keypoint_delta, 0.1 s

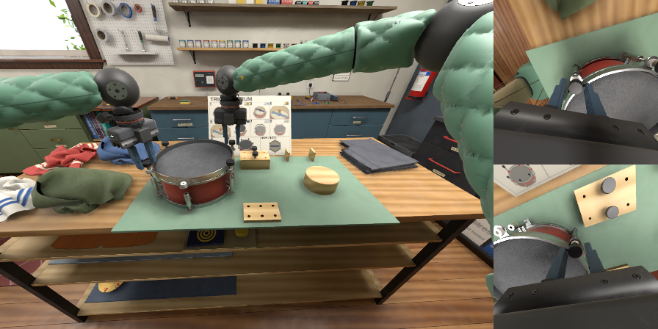R -56 269 595, 0 100 0, 100 0 -8, 34. L -310 270 438, 0 100 0, 43 0 90, 34. Base. Head 1 32. Camera 423, 0 54 84, 100 0 0

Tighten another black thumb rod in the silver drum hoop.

R500501500502499479497499522 L500500500495501503507501498 B500500500 E501500
